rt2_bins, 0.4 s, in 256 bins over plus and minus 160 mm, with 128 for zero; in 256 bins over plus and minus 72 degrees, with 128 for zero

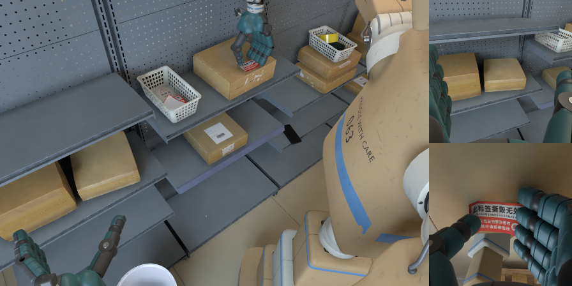R 337 -633 495, 0 17 -99, -78 -62 -10, 50, tips 0 -43 180, 43 33 183, 14 33 183, -14 33 183, -43 33 183. L 676 197 536, 43 -90 -12, -90 -43 3, 156, tips 0 97 180, 43 -93 183, 14 -93 183, -14 -93 183, -43 -93 183. Camera 345 425 1174, 8 -65 -76, -99 -14 2

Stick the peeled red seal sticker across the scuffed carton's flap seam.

0 125 124 132 142 119 128 211 128 136 126 128 125 127 128 125 127 128 125 127 128 125 127 128 128 128 128 128 128 0 128 128 128 128 128 128 128 128 128 128 128 128 128 128 128
